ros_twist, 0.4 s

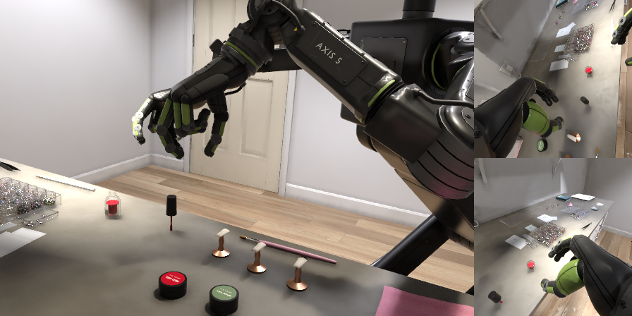R 576 14 126, 32 53 -78, 91 -41 10, 45, tips 15 17 124, 24 77 126, 6 77 125, -10 40 66, -21 39 60. L 540 208 157, 0 0 -100, -100 4 0, 30, tips 16 -25 124, 23 -70 125, 6 -71 125, -10 -40 65, -21 -39 59. Camera 654 796 314, -28 -92 -27, -96 28 6

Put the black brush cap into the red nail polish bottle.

right_twist: {linear: {x: 0.067, y: 0.044, z: -0.101}, angular: {x: 0.41, y: -0.15, z: -0.22}}
right_gripper: {position: 0.046}
right_thumb: {thumb_x: 0.000, thumb_y: 0.000, thumb_z: 0.000}
right_index: {index_x: 0.000, index_y: 0.000, index_z: 0.000}
right_middle: {middle_x: 0.000, middle_y: 0.000, middle_z: 0.000}
right_ring: {ring_x: 0.000, ring_y: 0.000, ring_z: 0.000}
right_little: {little_x: 0.000, little_y: 0.000, little_z: 0.000}
left_twist: {linear: {x: 0.034, y: -0.076, z: -0.062}, angular: {x: 0.01, y: 0.01, z: -0.03}}
left_gripper: {position: 0.036}
left_thumb: {thumb_x: 0.000, thumb_y: 0.003, thumb_z: 0.000}
left_index: {index_x: 0.000, index_y: 0.000, index_z: 0.000}
left_middle: {middle_x: 0.000, middle_y: 0.000, middle_z: 0.000}
left_ring: {ring_x: 0.000, ring_y: 0.000, ring_z: 0.000}
left_little: {little_x: 0.000, little_y: 0.000, little_z: 0.000}
